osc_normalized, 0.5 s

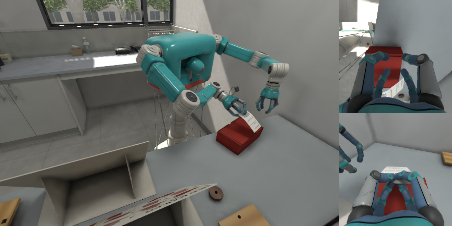R 471 12 173, 94 5 -34, -21 -71 -68, 1, tips 0 -7 117, 8 0 119, 0 7 118, -7 0 118. L 522 147 168, 7 -6 -100, 71 71 1, 40, tips 0 27 123, 27 0 123, 0 -26 123, -26 0 123. Base. Camera 708 -719 630, -62 54 -57, 66 75 0

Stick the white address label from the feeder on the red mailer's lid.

[-0.055, -0.064, -0.148, -0.003, 0.001, -0.016, 1.00, 0.000, 0.000, -0.001, 0.000, -0.006, -0.006, 0.000, 0.000, 0.000, 0.000, 0.000, -0.006, -0.007, -0.170, -0.046, -0.003, 0.002, -0.016, 0.36, 0.000, 0.000, 0.000, 0.000, 0.000, 0.000, 0.000, 0.000, 0.000, 0.000, 0.000, 0.000, 0.011, 0.002, 0.000]
